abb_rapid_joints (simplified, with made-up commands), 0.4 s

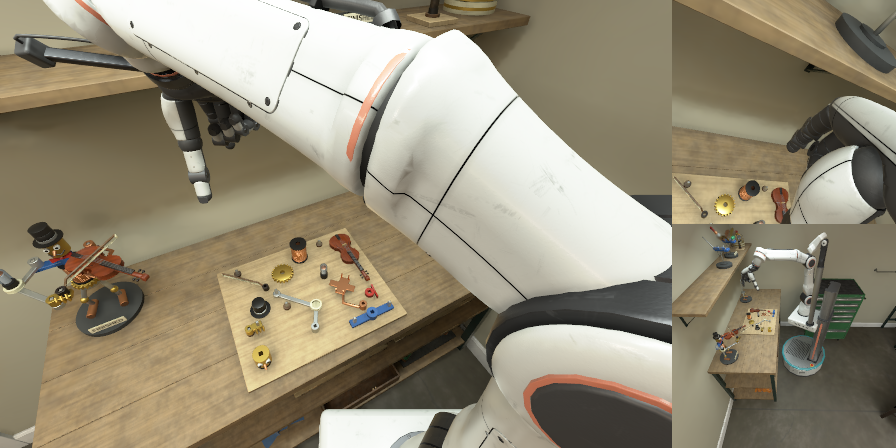R joints -51 -1 84 -55 88 28, 467 361 508, 0 1 -100, 100 -1 0, 94, tips 21 -14 176, 22 141 178, 8 62 106, -14 57 94, -30 55 85. Torso joints 534. Base. Head 0 45. Camera 22 158 803, 71 0 -71, 0 -100 0
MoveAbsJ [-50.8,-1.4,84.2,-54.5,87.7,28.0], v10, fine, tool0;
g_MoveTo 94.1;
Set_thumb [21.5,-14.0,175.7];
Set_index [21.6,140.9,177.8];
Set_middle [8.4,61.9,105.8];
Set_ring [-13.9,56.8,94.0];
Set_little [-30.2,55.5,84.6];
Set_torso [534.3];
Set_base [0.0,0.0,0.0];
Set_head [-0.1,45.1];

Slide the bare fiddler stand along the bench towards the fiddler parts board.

MoveAbsJ [-36.7,-5.4,91.5,-40.0,71.1,33.5], v300, fine, tool0;
g_MoveTo 69.5;
Set_thumb [21.5,0.0,176.7];
Set_index [21.7,117.4,177.7];
Set_middle [8.5,61.9,105.7];
Set_ring [-13.8,57.3,93.8];
Set_little [-29.9,55.5,84.5];
